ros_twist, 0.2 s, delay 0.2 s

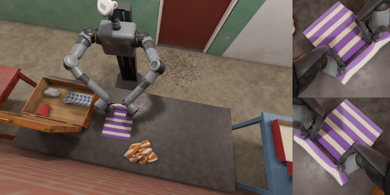R 552 -14 799, -64 10 -76, 77 17 -62, 0, tips 16 36 124, 24 51 125, 6 50 124, -13 48 121. L 561 136 802, -64 -3 -77, -75 26 61, 0, tips 17 -35 124, 24 -50 125, 6 -51 124, -13 -48 121. Base. Camera 930 286 1999, -39 -1 -92, -9 100 3

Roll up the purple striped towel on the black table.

right_twist: {linear: {x: -0.001, y: 0.003, z: -0.003}, angular: {x: 0.00, y: 0.05, z: 0.03}}
right_gripper: {position: 0.000}
right_thumb: {thumb_x: 0.000, thumb_y: 0.000, thumb_z: 0.000}
right_index: {index_x: 0.000, index_y: 0.000, index_z: 0.000}
right_middle: {middle_x: 0.000, middle_y: 0.000, middle_z: 0.000}
right_ring: {ring_x: 0.000, ring_y: 0.000, ring_z: 0.000}
left_twist: {linear: {x: 0.000, y: -0.001, z: -0.004}, angular: {x: 0.00, y: 0.06, z: 0.00}}
left_gripper: {position: 0.000}
left_thumb: {thumb_x: 0.000, thumb_y: 0.000, thumb_z: 0.000}
left_index: {index_x: 0.000, index_y: 0.000, index_z: 0.000}
left_middle: {middle_x: 0.000, middle_y: 0.000, middle_z: 0.000}
left_ring: {ring_x: 0.000, ring_y: 0.000, ring_z: 0.000}
cmd_vel: {linear: {x: 0.000, y: 0.000}, angular: {z: 0.00}}
